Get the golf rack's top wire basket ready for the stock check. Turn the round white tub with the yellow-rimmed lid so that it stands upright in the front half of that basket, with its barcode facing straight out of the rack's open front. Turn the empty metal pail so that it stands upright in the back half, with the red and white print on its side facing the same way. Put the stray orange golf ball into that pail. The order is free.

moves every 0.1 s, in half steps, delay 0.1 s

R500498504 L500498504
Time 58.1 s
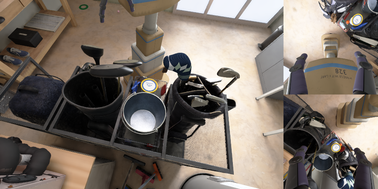C564 R475588391500600500584500554126t500426646i500574647e430516426 L557566435500600500416500446126t500575646i500426647e572510498

R496500500497496497500
R486506496492490490500
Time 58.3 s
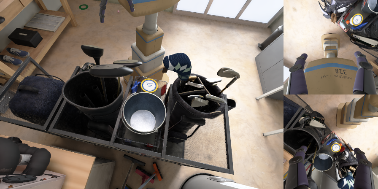C564 R475588391500600500584500554126t500426646i500574647e430516426 L557566435500600500416500446126t500575646i500426647e572510498

R480514491487482485500
R481522489484478482500e437544513
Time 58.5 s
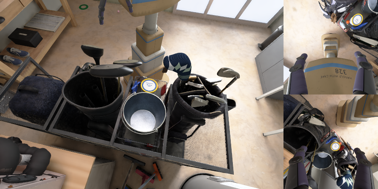C564 R472589390507600496580497560126t500426646i500574647e423521427 L557566435500600500416500446126t500575646i500426647e572510498

R489530490485474480500e439550512
R498534490485472480500e444550511
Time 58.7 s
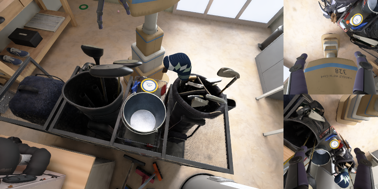C564 R471592388513599492576495565126t500426646i500574647e420523428 L557566435500600500416500446126t500575646i500426647e572510498

R507538490485472480500e450554503
R514540489483472479500
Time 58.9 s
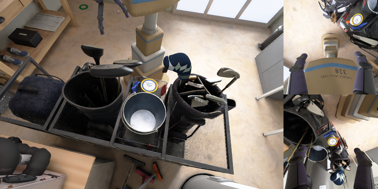C564 R471596387521597489568494573126t500426646i500574647e414529429 L557566435500600500416500446126t500575646i500426647e572510498

R521542488482470481500
R526544488483470485500
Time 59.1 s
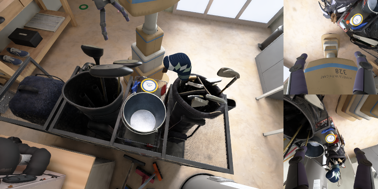C564 R473601385530594486559493580126t500426646i500574647e408536428 L557566435500600500416500446126t500575646i500426647e572510497

R534546485482470487500
R539546483480470486500
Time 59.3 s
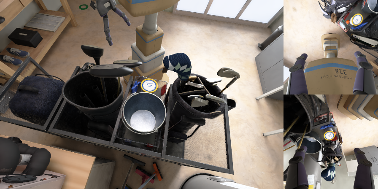C564 R477607383538591484547496588126t500426646i500574647e404547424 L557566435500600500416500446126t500575646i500426647e572510497

R543548478479470488500
R547546475477472492500
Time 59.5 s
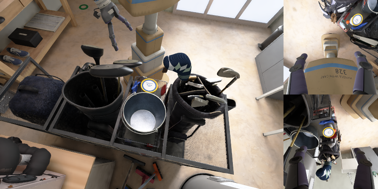C564 R481611381543588482539500592126t500426646i500574647e404550422 L557566435500600500416500446126t500575646i500426647e572510498

R548546472476474495500
R551544466473474496500e521600439
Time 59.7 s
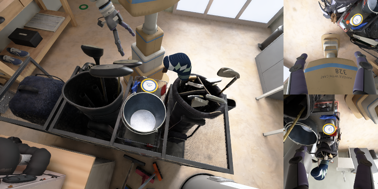C564 R485616378547586480529506595126t500426646i500574647e404557417 L557566435500600500416500446126t500575646i500426647e572510498

R554542459472474498500e542652425
R556540455471474502500e559640430
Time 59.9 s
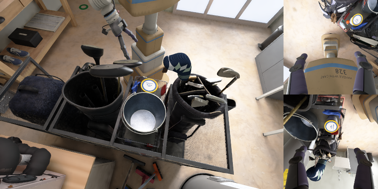C564 R491621374551583477519515597126t500426646i500574647e406566411 L557566435500600500416500446126t500575646i500426647e572510498

R552536454471476506500e556588451
R551532453471478511500e552548460
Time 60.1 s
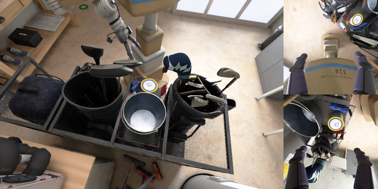C564 R497626368553581474510525596126t500426646i500574647e412582404 L557566435500600500416500446126t500575646i500426647e572510498

R548530449469480514500e551528462
R543528445468482516500e548522467
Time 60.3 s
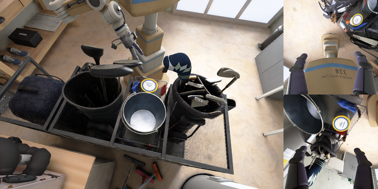C564 R502630363552580470500535594126t500426646i500574647e417587399 L557566435500600500416500446126t500575646i500426647e572509498

R538526443470484517500e544514472
R533524443472484518500e540506475
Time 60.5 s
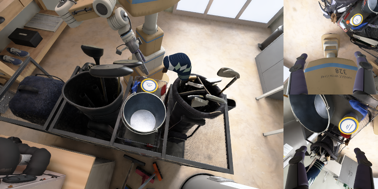C564 R507633357550579465492545589126t500426646i500574647e423590396 L557566435500600500416500446126t500575646i500426647e572510498

R528522440471484520500e544508476
R523520440472486522500e543514478
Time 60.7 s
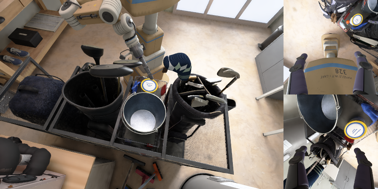C564 R510636350547579460483552584126t500426646i500574647e427590393 L557566435500600500416500446126t500575646i500426647e572510498

R521522441471486524500
R517522444473488525500
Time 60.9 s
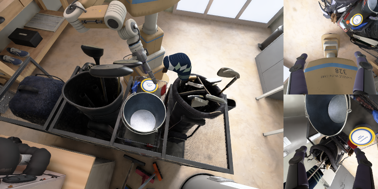C564 R513638343543579455473558577126t500426646i500574647e432592390 L557566435500600500416500446126t500575646i500426647e572510498

R512524446475488526500
R507524446475488526500
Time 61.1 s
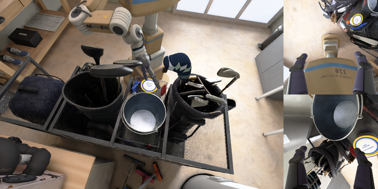C564 R515641337538578450464562569126t500426646i500574647e437593389 L557566435500600500416500446126t500575646i500426647e572510498

R502526448477488527500
R499530449479488530500
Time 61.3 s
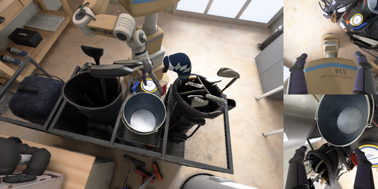C564 R515644331533577445454564562126t500426646i500574647e441595388 L557566435500600500416500446126t500575646i500426647e572510498

R498528457483488527500
R494526464485490522500
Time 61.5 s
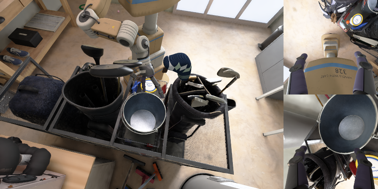C564 R515649325527576441442562553126t500426646i500574647e446596386 L557566435500600500416500446126t500575646i500426647e572510498

R492516479491494515500
hold
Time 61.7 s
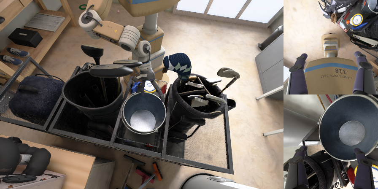C564 R515651322524576439438560550126t500426646i500574647e446597386 L557566435500600500416500446126t500575646i500426647e572510498

hold
R499496502
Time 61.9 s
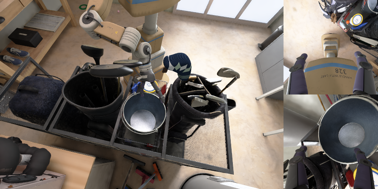C564 R514651322523576439436559549126t500426646i500574647e447597386 L557566435500600500416500446126t500575646i500426647e572510498

hold
R501496503
L503504503
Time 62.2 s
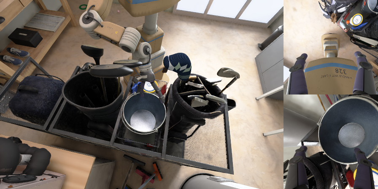C564 R514651321523575439436560549126t500426646i500574647e447597386 L557566435500600500416500446126t500575646i500426647e572510498

R500494504e501508498 L502512505e506510501
Re502514496 L500518504e506518505
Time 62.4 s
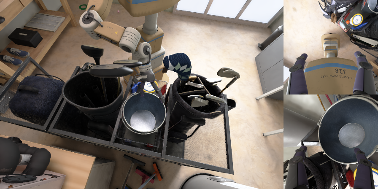C564 R514651321523575439437560549126t500426646i500574647e447597386 L557567435500600500416500446126t500575646i500426647e572510498

Re504518495 L500524504e503528503
R501494503e505520494 L500530504e503534499
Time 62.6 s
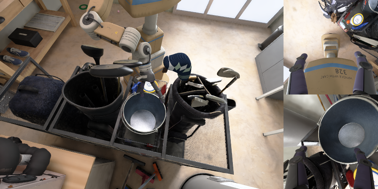C564 R514651322523575439437560549126t500426646i500574647e447598386 L557569435500600500416500446126t500575646i500426647e573511499

Re508522493 L502534505e503538499
Re508522493 L502538505e503540499
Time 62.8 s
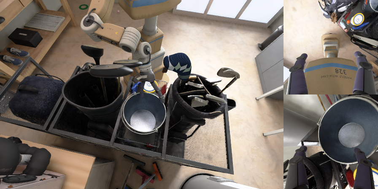C564 R514651321523575438437560549126t500426646i500574647e448600385 L557572435500600500416500446126t500575646i500426647e573514499

Re508522493 L500538504e503540499
Re508522493 L500536504e501540498
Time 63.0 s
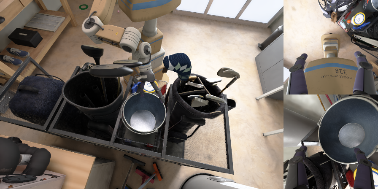C564 R514651321523575439437560549126t500426646i500574647e448603385 L557576435500600500416500446126t500575646i500426647e574518500

Re508518493 L500530504e501536498
Re507516494 L503526503e502530496
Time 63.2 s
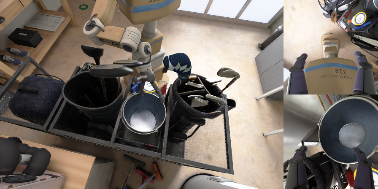C564 R514651321523575439437560549126t500426646i500574647e449605384 L557581435500600500416500446126t500575646i500426647e574522500

R500498504e506512496 L503518503e502522496
L500512504e502514496
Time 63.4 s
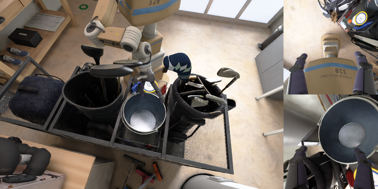C564 R514651321523575439437560549126t500426646i500574647e449607383 L557584435500600500416500446126t500575646i500426647e574525501

hold
R501496503
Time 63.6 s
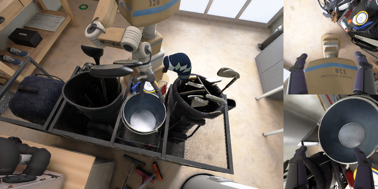C564 R514651322523575439437560549126t500426646i500574647e450608383 L557585435500600500416500446126t500575646i500426647e575527501

hold
hold
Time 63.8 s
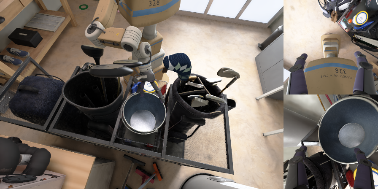C564 R514651321523575439437560549126t500426646i500574647e450607383 L557585435500600500416500446126t500575646i500426647e575527501

R499510493495496506500
R495524482492492516500
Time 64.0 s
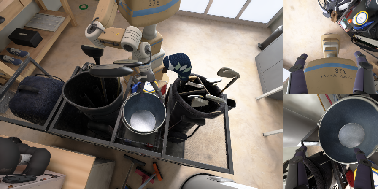C564 R514651321523575438436560549126t500426646i500574647e450607383 L557585435500600500416500446126t500575646i500426647e575527501

R488538473493488525500
R485544471492486532500
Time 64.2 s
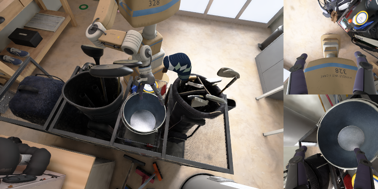C564 R514655318520575437430556545126t500426646i500574647e450608383 L557585435500600500416500446126t500575646i500426647e575527501

R482550472495486535500
R483550475497486536500
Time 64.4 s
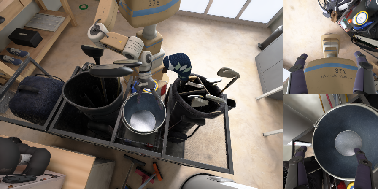C564 R512660315514576436422548540126t500426646i500574647e452609383 L557585435500600500416500446126t500575646i500426647e575527501

R483550479501484536500
R484552482506484536500
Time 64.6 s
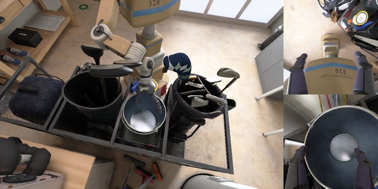C564 R510666312507577437414537535126t500426646i500574647e455610382 L557585435500600500416500446126t500575646i500426647e575527501

R487552485508486535500
R489552486508484535500
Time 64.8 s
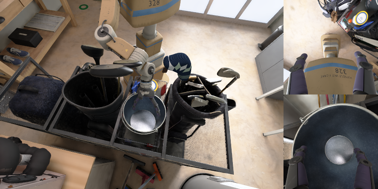C564 R507674309499580440407521530126t500426646i500574647e463610382 L557585435500600500416500446126t500575646i500426647e575527501

R493550490511484534500
R498544495512484532500
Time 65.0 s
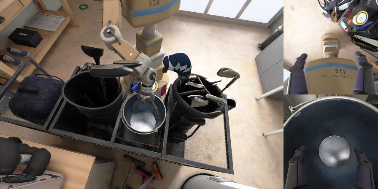C564 R506679308494581442404511526126t500426646i500574647e466610382 L557585435500600500416500446126t500575646i500426647e575527501

R500534500510486527500
R500522504506490520500
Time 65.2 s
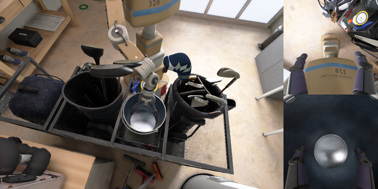C564 R506684307488583446402499521126t500426646i500574647e474611383 L557585435500600500416500446126t500575646i500426647e575527501

R500510504503494512500
hold
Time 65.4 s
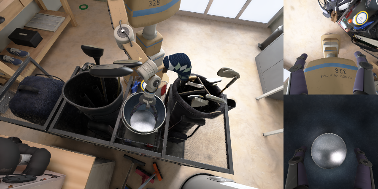C564 R506686307484583447402493517126t500426646i500574647e480611384 L557585435500600500416500446126t500575646i500426647e575527501

hold
R499496506
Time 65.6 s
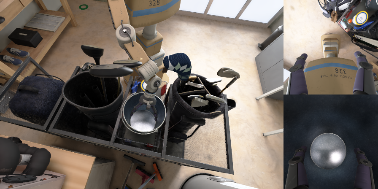C564 R506686307484583447402491517126t500426646i500574647e482611384 L557585435500600500416500446126t500575646i500426647e575527501

hold
Rt500493496i500507497
Rt500482489i500519490
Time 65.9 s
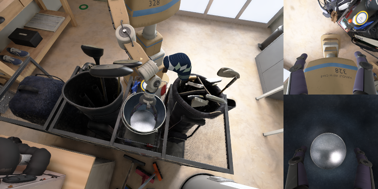C564 R506686307484583447402492517126t500426646i500574647e482611384 L557585435500600500416500446126t500575646i500426647e575527501

Rt500481488i500524486
hold
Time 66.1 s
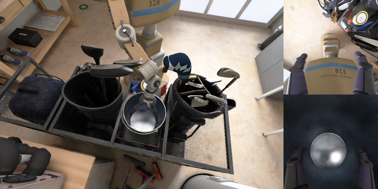C564 R506686307484583447402492517126t500418642i500581644e482611384 L557585435500600500416500446126t500575646i500426647e575527501

Rt500494496i500512491
Rt500496497i500519484
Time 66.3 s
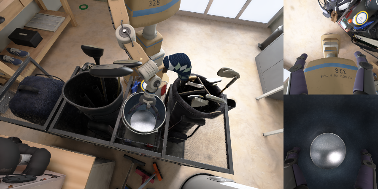C564 R506686307484583447402492517126t500412638i500589639e482611384 L557585435500600500416500446126t500575646i500426647e575527501

Ri500521482
Rt500493495i500523480
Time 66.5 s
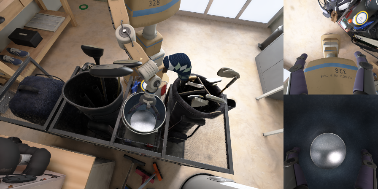C564 R506686307484583447402492517126t500413638i500590638e482611384 L557585435500600500416500446126t500575646i500426647e575527501

Rt500487492
Rt500481488i500520482
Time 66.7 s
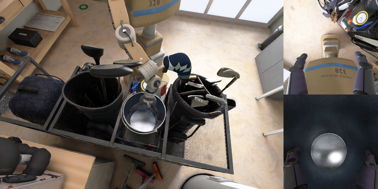C564 R506686307484583447402492517126t500415639i500593636e482611384 L557585435500600500416500446126t500575646i500426647e575527501

Rt500478485
hold
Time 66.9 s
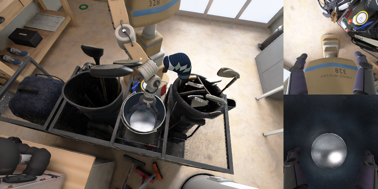C564 R506686307484583447402492517126t500415640i500593637e482611384 L557585435500600500416500446126t500575646i500426647e575527501

hold
R498498504501494498500
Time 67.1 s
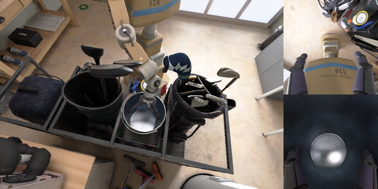C564 R506686307484583447402491517126t500414640i500592638e482611384 L557585435500600500416500446126t500575646i500426647e575527501

R499498502501486498500
R497498501503478499500
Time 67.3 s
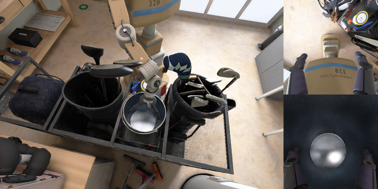C564 R506686307484583447402491516126t500414639i500591638e482611384 L557585435500600500416500446126t500575646i500426647e575527501

R496498498504472500500t500489492i500514488
R496498498506468501500t500487489
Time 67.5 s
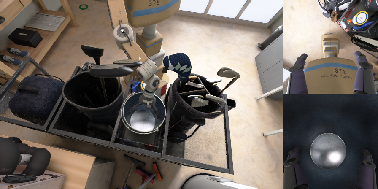C564 R506686307487584447401490509126t500414639i500592638e479611383 L557585435500600500416500446126t500575646i500426647e575527501

R496498498505468503500t500484487i500513489
R498496499505468503500t500483487i500508492
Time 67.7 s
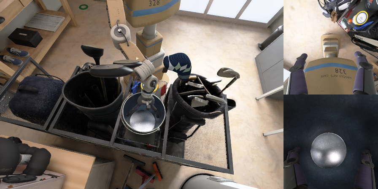C564 R506686306492585448401490498126t500414639i500593638e476610383 L557585435500600500416500446126t500575646i500426647e575527501

R498496499505470503500t500481487i500507493
R499496497505468503500t500481487i500508492
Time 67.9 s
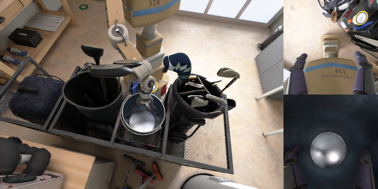C564 R505686306498586449402488484126t500413637i500591638e473609382 L557585435500600500416500446126t500575646i500426647e575527501

R502496496505468503500e498486499
R501498498506468501500
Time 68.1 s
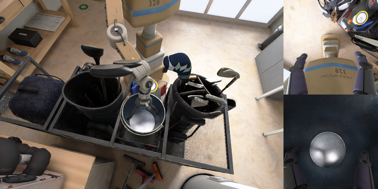C564 R505686306500587450404486476126t500411636i500589640e473609382 L557585435500600500416500446126t500575646i500426647e575527501

R499498497506468501500
R499498497506470501500
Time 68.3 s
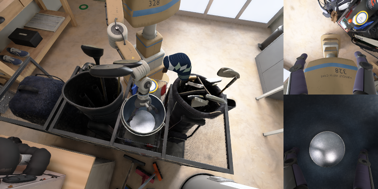C564 R505686305504588452407485466126t500411636i500588640e473607382 L557585435500600500416500446126t500575646i500426647e575527501

R500500500507470499500
R500500500507474499500
